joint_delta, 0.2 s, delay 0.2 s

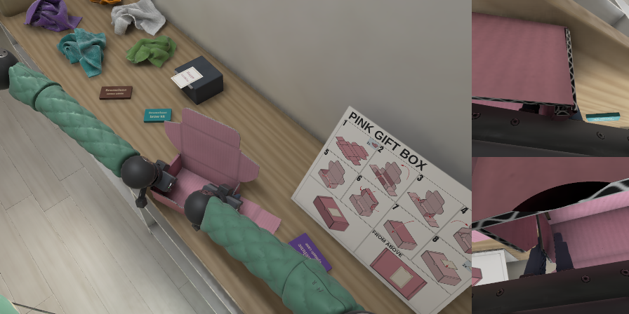R joints 88 44 -120 120 -157 62 -82, 737 -147 47, 68 7 -73, -10 99 0, 14. L joints 74 35 -103 119 -143 85 -83, 671 62 21, 50 11 -86, -9 99 8, 23. Torso joints 801. Base. Camera 310 -502 1037, 45 36 -82, 63 -78 0

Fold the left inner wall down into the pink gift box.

R501501500500502499499500 L495481476485458528512507 T498 B500500500
